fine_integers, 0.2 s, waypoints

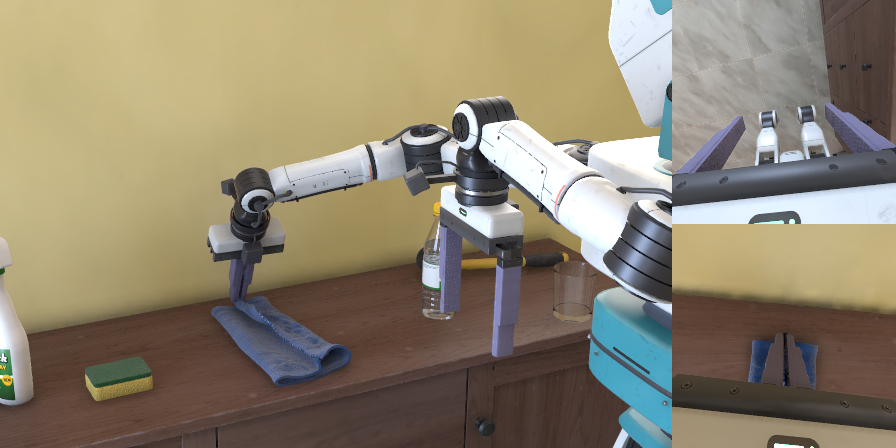R 487 -705 39, 1 -44 -90, -100 -2 0, 3. L 373 -13 257, 0 0 -100, 0 -100 0, 128. Camera 990 1088 835, -34 -88 -34, -93 36 0
48700,-70519,3929,19985,-19509,4622,341,37260,-1286,25680,31409,19,-1,12800

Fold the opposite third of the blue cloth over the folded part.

48804,-70531,3929,19988,-19510,4610,1840,37256,-1290,25682,31405,22,-2,12800
